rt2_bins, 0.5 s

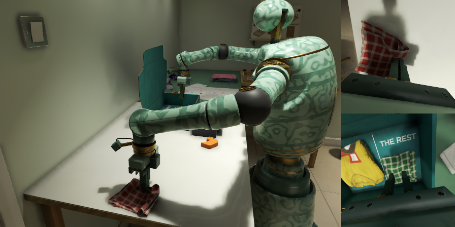R 572 -69 874, 5 -1 -100, 20 -98 2, 20. L 414 610 794, 0 4 -100, 9 -99 -4, 3. Base. Camera 91 1106 1266, 40 -84 -37, -91 -42 0

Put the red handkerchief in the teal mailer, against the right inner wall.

0 128 128 128 128 128 128 208 128 129 129 128 128 128 241 128 128 128
